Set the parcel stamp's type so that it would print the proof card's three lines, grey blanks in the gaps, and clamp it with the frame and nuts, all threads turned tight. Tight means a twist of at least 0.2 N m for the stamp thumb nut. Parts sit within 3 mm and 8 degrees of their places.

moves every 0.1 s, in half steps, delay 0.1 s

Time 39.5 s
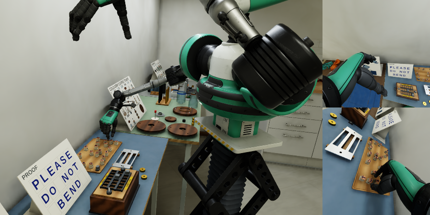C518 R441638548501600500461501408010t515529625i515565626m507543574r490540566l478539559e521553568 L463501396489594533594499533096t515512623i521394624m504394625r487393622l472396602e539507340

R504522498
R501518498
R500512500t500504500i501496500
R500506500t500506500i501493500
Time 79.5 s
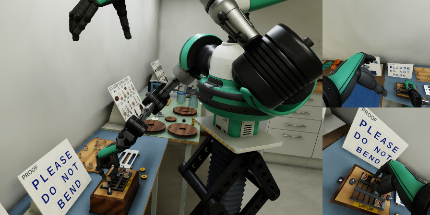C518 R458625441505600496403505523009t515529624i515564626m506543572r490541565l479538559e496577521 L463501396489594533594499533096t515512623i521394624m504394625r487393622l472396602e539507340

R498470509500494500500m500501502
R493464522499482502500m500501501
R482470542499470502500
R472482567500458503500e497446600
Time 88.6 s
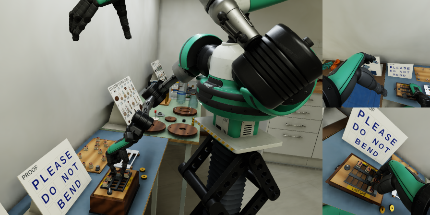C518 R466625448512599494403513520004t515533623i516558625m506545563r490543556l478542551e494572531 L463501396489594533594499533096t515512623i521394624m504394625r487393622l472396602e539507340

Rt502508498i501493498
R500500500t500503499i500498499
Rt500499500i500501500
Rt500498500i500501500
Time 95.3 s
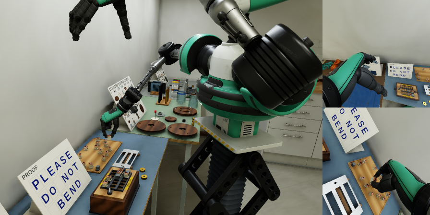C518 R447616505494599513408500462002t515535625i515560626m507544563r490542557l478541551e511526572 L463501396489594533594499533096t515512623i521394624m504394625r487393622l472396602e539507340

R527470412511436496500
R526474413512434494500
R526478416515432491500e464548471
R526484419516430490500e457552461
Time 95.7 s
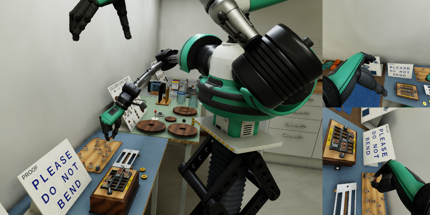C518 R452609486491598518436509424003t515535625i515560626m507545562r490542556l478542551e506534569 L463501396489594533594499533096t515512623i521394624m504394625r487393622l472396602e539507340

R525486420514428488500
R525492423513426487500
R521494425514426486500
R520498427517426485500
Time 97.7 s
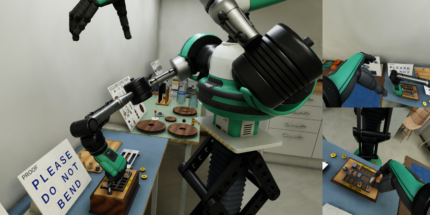C518 R465618429484593533596522486003t515535625i515560626m507545562r490542556l478542551e478556488 L463501396489594533594499533096t515512623i521394624m504394625r487393622l472396602e539507339

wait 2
R499508502500502500500
R497518500502504501500
R500520500
R500518500
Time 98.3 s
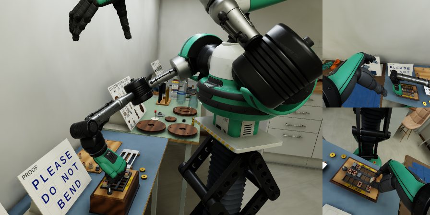C518 R464620429484593533596523484003t515535625i515560626m507545562r490542556l478542551e479557488 L463501396489594533594499533096t515512623i521394624m504394625r487393622l472396602e539507339

R500514500
R500510500
R502506497
R505502494497500500500
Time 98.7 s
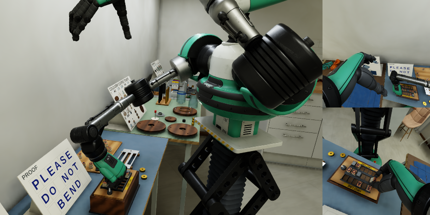C518 R464623429484593534596523484003t515535625i515560626m507545562r490542556l478542551e480557487 L463501396489594533594499533096t515512623i521394624m504394625r487393622l472396602e539507339

R503500500485500496500
R498500506473500492500
R497502510472498490500
R496504512477498494500e495508545
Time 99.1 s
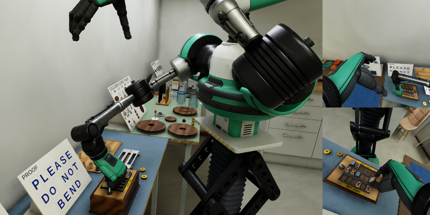C518 R465624428486596524597518482003t515535625i516560626m507545562r490542556l478542551e479559491 L463501396489594533594499533096t515512623i521394624m504394625r487393622l472396602e539507339

R498506509484500498500e495504535
R499504504490500500500
R500502503494500501500
R500500503497500500500
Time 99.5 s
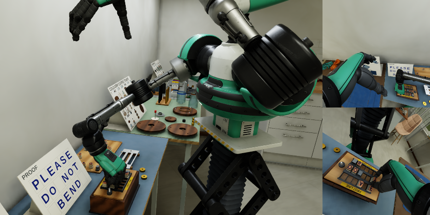C518 R464625430489599511597513481003t515535625i515560626m507545562r490542556l478542551e479560499 L463501396489594533594499533096t515512623i521394624m504394625r487393622l472396602e539507340

R500500500
hold
Rt501510497i502491497r500501500
Rt500503499i500497499
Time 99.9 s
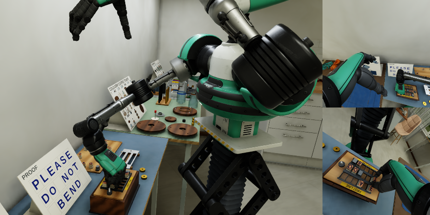C518 R464625430489599510597513481003t515535625i516560626m507545562r490542556l478542551e479561500 L463501396489594533594499533096t515512623i521394624m504394625r487393622l472396602e539507340

Rt500499500i500501500r500499500
Rt500499500r500499500
Rt500499500i499502500
Rt500498500i499503500
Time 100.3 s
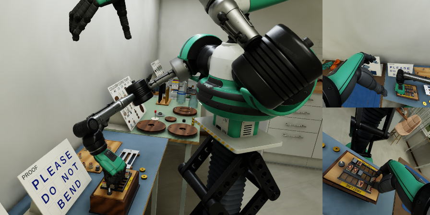C518 R464625430489599510597513481005t515533625i516561626m507545562r490542556l478542551e479561499 L463501396489594533594499533096t515512623i521394624m504394625r487393622l472396602e539507340

Rt500496500i499505500m500500502r500500501l500499501
Rt500495500r500498503
Ri500502500m499499507r500499506l501498505
Rt500496500m499497506l501499504
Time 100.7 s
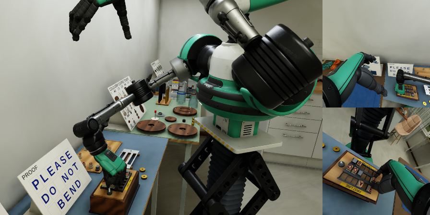C518 R464625430489599510597513481009t515531625i515565626m507545564r490541557l478541552e479561499 L463501396489594533594499533096t515512623i521394624m504394625r487393622l472396602e539507340

Ri500499500m499499507r500500503l501498504
Rm500500505r500500502l500500504
R502500501t500497500m500501504r500500502l500500504
R503498500r500500502
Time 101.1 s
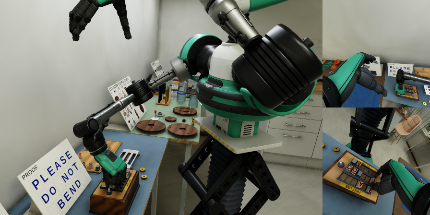C518 R464625430489599510597513481010t515529624i515565626m506543572r490540563l479539557e479561499 L463501396489594533594499533096t515512623i521394624m504394625r487393622l472396602e539507340

R503498500r500500502
R503498500m500500501r500500502
R503496500
R500484500t500501500
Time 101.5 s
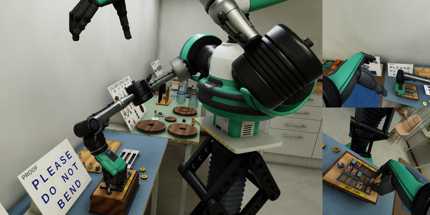C518 R465625430489599510597513481012t515527624i515565626m506543574r490540565l478539560e479561500 L463501396489594533594499533096t515512623i521394624m504394625r487393622l472396602e539507340

R499474502500502500500t500502500
R492468514499510502500
R483470528499520502500
R471478549496536502500t500501500
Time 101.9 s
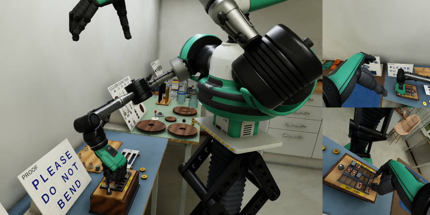C518 R464620431488599510597514478011t515528624i515565626m506543574r490540566l478539560e478560502 L463501396489594533594499533096t515512623i521394624m504394625r487393622l472396602e539507340

R462486564495550503500
R455494569493560505500
R456502568492566507500
R460510563492570507500
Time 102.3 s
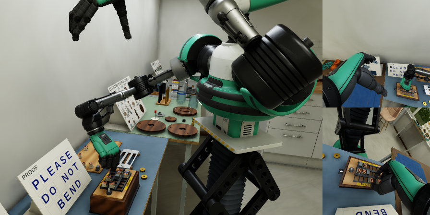C518 R457617443489599510583515446010t515529624i515565626m506543574r490540566l478539560e480559520 L463501396490594533594499533096t515512623i521394624m504394625r487393622l472396602e539507340

R463514560492570507500
R463518560492572507500e536488580
R464518558492572507500
R465518557491572508500
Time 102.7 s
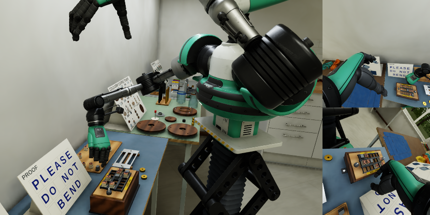C518 R448620456489599511542515411010t515529624i515565626m506543574r490540566l478539560e487559539 L463501396490594533594499533096t515512623i521394624m504394625r487393622l472396602e539507340

R465520557491570508500
R462520557491570508500
R460522557494570508500
R457524558494568508500
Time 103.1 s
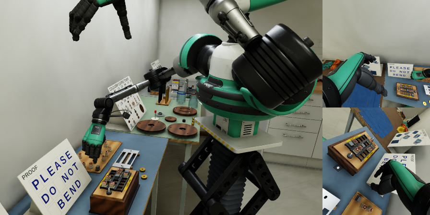C518 R441625469489599511490510401010t515529624i515565626m506543574r490540566l478539560e495555552 L463501396490594533594499533096t515512623i521394624m504394625r487393622l472396602e539507339

R452526557493566505500
R449530554495560506500
R449532549498552506500
R452530538499540504500
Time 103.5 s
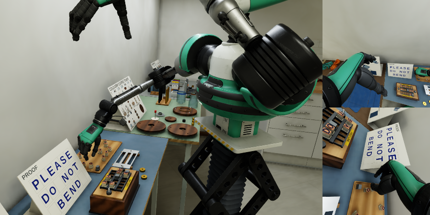C518 R430630481490599512444504417010t515529624i515565626m506543574r490540566l478539560e500555556 L463501396489594533594499533096t515512623i521394624m504394625r487393622l472396602e539507339

R459526529499530502500
R474520520499518502500
R486512512502508501500
R492506507502504501500
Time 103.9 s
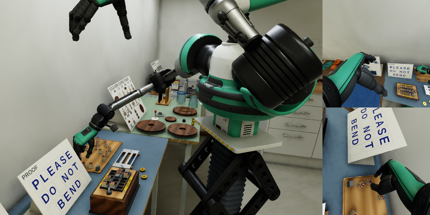C518 R422636488491599513426502432010t515529624i515565626m506543574r490540566l478539560e501559553 L463501396489594533594499533096t515512623i521394624m504394625r487393622l472396602e539507340

hold
hold
hold
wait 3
R501508496500498500500
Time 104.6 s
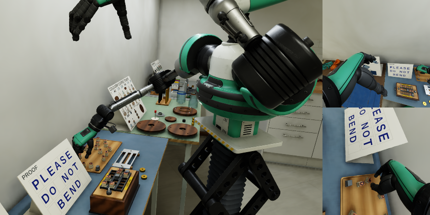C518 R421637489491599514425502434010t515529624i515565626m506543574r490540566l478539560e501560553 L463501396489594533594499533096t515512623i521394624m504394625r487393622l472396602e539507340

R503516492499494502500
R504522495
R503524500500498500500
R501520498
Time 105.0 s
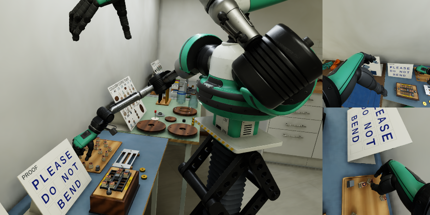C518 R421640488490599513427501432010t515529624i515565626m506543574r490540566l478539560e501561552 L463501396489594533594499533096t515512623i521394624m504394625r487393622l472396602e539507340

R500514500t500502500i501495499
Rt500504500i501493499
Ri501494500
Rt500504500i500496500
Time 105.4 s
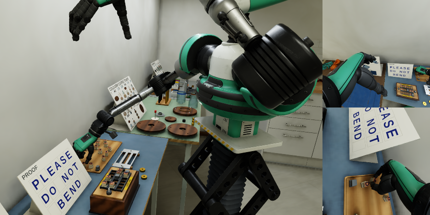C518 R421643488490599513427502431005t515532624i516560625m506543574r490540566l478539560e501563551 L463501396489594533594499533096t515512623i521394624m504394625r487393622l472396602e539507340

Rt500502499i500498499
Rt501506498i501494497m500500498r500500498l500500498
Rt501510497i502490496m500500497r500500497l501500497
Rm500500497
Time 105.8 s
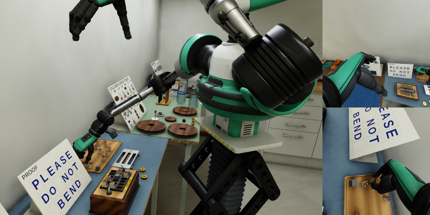C518 R422643488490599513427501431004t515532624i516559625m506543574r490540566l478539559e501563551 L463501396489594533594499533096t515512623i521394624m504394625r487393622l472396602e539507340

R500498500t501510497m500500497r500500497l501501497
R500486500t501510497m500500497r500500497
R501470498500498500500m500500497l500500498
R504454495501484496500m500500497r500500497l500500498
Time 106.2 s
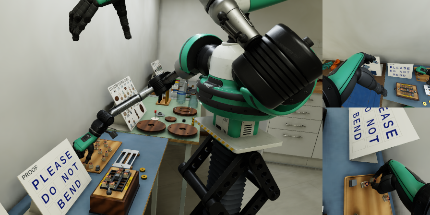C518 R421641487490599513427501431003t515533624i516558625m506544570r490540561l479540555e501561552 L463501396490594533594499533096t515512623i521394624m504394625r487393622l472396602e539507340

R510444490503468490500
R519446482504450485500m500500497r500501497l500501498
R531452471502434481500
R538458461501428480500m500500497l500501498
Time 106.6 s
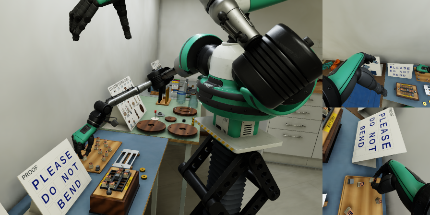C518 R424631486493599513444507417003t515533624i516558625m506544567r490540559l479540553e498555554 L463501396489594533594499533096t515512623i521394624m504394625r487393622l472396602e539507340

R544462458499426479500r499501498
R545464456499426479500
R544464458496426479500m500501498r499501499
R545468456495428481500
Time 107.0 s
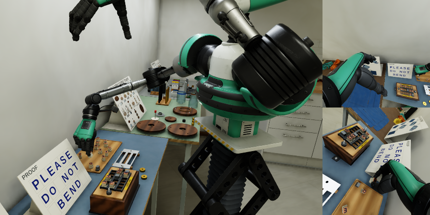C518 R434622476503599511503511401003t515533624i516558625m507544564r490542556l478541551e490555546 L463501396489594533594499533096t515512623i521394624m504394625r487393622l472396602e539507340

R546472455493428479500
R548476456493426479500
R549482455491426480500
R550488453489428481500e467504425
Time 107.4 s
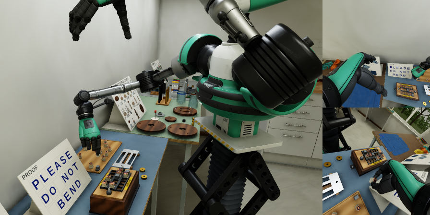C518 R443617468511599510549504413004t515533624i516558625m507545562r490542556l478541551e484557536 L463501396489594533594499533096t515512623i521394624m504394625r487393622l472396602e539507340

R550494453488430483500
R548498456488432483500
R545502459488438483500
R537504466490450487500
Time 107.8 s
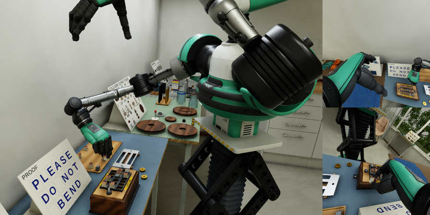C518 R455615457520598509588486455004t515533624i516558625m507545562r490542556l478541551e478559516 L463501396490594533594499533096t515512623i521394624m504394625r487393622l472396602e539507340

R528508474492462491500e493496454
R517512485494478495500e491490473
R508512493497490498500e496494486
R502508497498496499500e499498492
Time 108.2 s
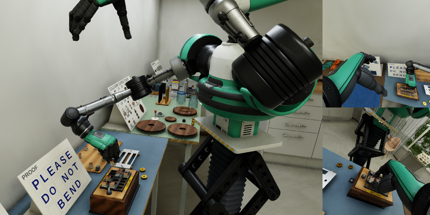C518 R460617453524597508595478477004t515533624i516558625m507545562r490542556l478541551e477558509 L463501396489594533594499533096t515512623i521394624m504394625r487393622l472396602e539507340

R501504498
hold
hold
hold
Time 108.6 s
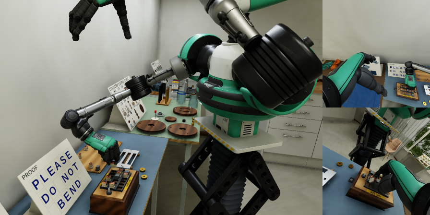C518 R460618452525597508595477479004t515533624i516558625m507545562r490542556l478541551e477558508 L463501396489594533594499533096t515512623i521394624m504394625r487393622l472396602e539507340

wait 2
R499510502500502500500
R500518503
R502520501502502501500
R500518500
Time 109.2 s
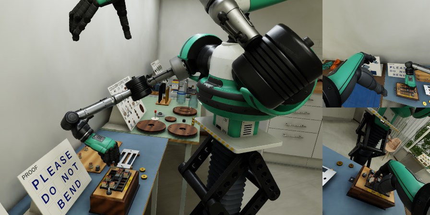C518 R460620452525597508595477479004t515533624i516558625m507545562r490542556l478541551e477558508 L463501396489594533594499533096t515512623i521394624m504394625r487393622l472396602e539507339

R499514502
R500510500
R497506498
R494502495497500500500
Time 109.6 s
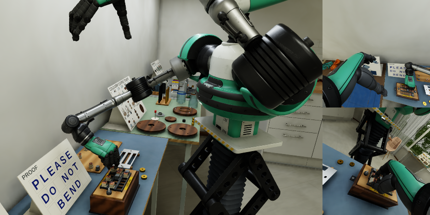C518 R460623453524597509595478478004t515533624i516558625m507545562r490542556l478541551e478559506 L463501396489594533594499533096t515512623i521394624m504394625r487393622l472396602e539507339

R498500499488500508500
R503502505479502517500
R507504511478502521500
R507506511481500521500
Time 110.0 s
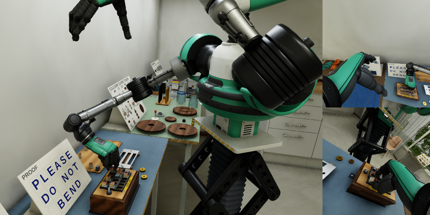C518 R460624452517599499596483479003t516534624i516559625m507545562r490542556l478541551e480560516 L463501396489594533594499533096t515512623i521394624m504394625r487393622l472396602e539507339

R505506507484500513500
R502504504489500504500
R500502503494500501500
hold
